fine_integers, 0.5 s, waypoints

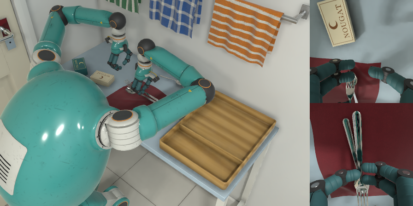R 420 35 46, -5 8 -100, -99 -9 5, 1, tips 0 -10 130, 12 8 131, -12 7 131. L 436 193 92, 0 -1 -100, 100 7 0, 21, tips 0 20 130, 12 -18 130, -12 -18 130. Base. Camera -295 -759 966, 52 52 -68, 71 -70 1
42015,3540,4620,-22962,21020,1478,67,0,-1009,12969,1151,794,13080,-1152,741,13096,43635,19269,9187,21363,22965,-34,2125,0,2011,12967,1151,-1823,13027,-1151,-1825,13043,0,0,0

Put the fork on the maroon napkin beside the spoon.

42154,3433,3458,-22939,21037,1469,0,0,-345,12529,1151,188,12753,-1152,128,12667,43626,19282,9184,21360,22966,-33,2135,0,2087,12936,1151,-1806,13019,-1151,-1857,13034,-1,1,0
